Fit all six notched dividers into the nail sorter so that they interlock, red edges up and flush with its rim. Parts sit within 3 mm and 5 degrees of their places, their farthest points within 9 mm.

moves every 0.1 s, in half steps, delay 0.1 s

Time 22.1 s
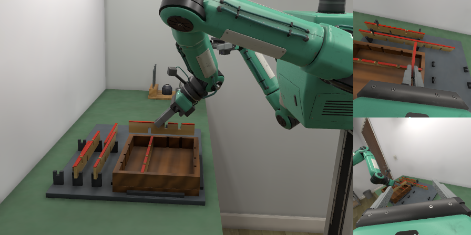C517 R530554637425507434435505576110e624622648 L489605541432573503505500600006e505511468

L502502395e516490406
L502506402e520496412
L503510413502500501500e519500419
L500512438e513508441
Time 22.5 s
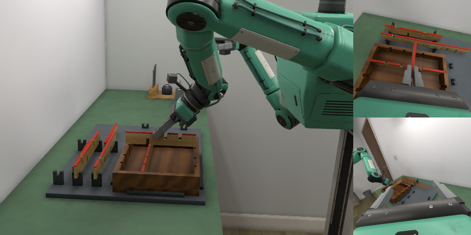C517 R530554637425507434435505576110e624622648 L489606519432573503505500600006e509508448

L500514463e506524458
L501510483e501524477
Le499512492
hold
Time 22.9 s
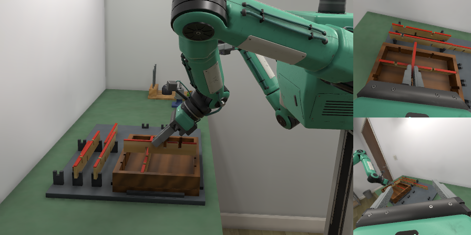C517 R530554637425507435435505576110e624622648 L489608512431573504505500600006e510512438

hold
L504502498
L504506498498500499500
L503508497
